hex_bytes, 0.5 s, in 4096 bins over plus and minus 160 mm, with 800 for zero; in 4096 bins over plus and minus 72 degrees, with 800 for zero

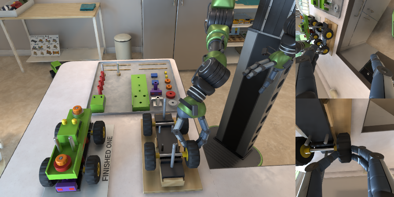R 141 541 442, 3 87 -50, 100 0 7, 26, tips 0 -22 144, 12 21 146, -12 21 146. L 422 468 680, -66 72 -23, 68 69 23, 126, tips 0 75 145, 12 -74 147, -12 -74 147. Base. Camera 1567, 0 63 78, 100 0 0

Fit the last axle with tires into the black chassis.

8618088AB7F58047F7EA1800800800800800800800800800800800800800800800000800800800800800800800800800800800800
